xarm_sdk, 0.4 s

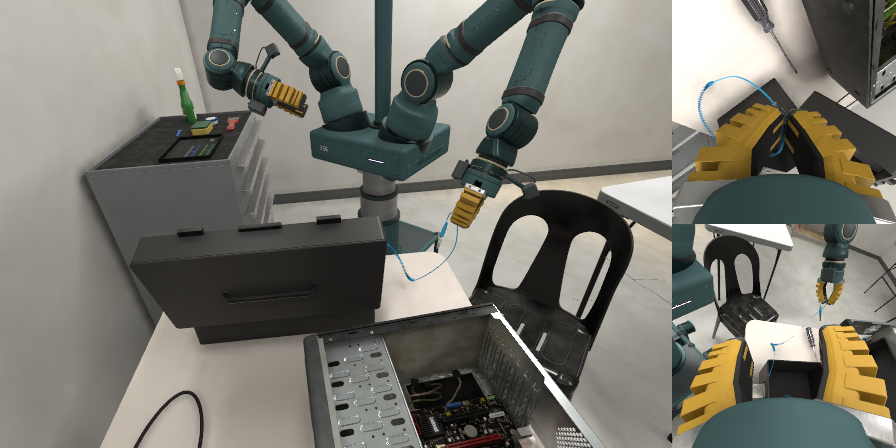R 438 65 440, -46 78 -42, 63 62 47, 54. L 406 457 252, 51 -16 -85, 86 15 49, 2. Camera 1012 677 626, -63 -58 -52, -65 76 -6
right.set_servo_cartesian([438.4, 64.5, 440.1, 131.6, -50.9, 175.8])
right.set_gripper_position(529)
left.set_servo_cartesian([405.6, 457.2, 251.8, 150.1, 12.4, 93.1])
left.set_gripper_position(16)

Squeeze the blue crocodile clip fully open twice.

right.set_servo_cartesian([428.0, 75.1, 391.3, 83.9, -67.5, 207.2])
right.set_gripper_position(394)
left.set_servo_cartesian([417.7, 389.4, 314.9, 139.6, 13.0, 68.2])
left.set_gripper_position(13)
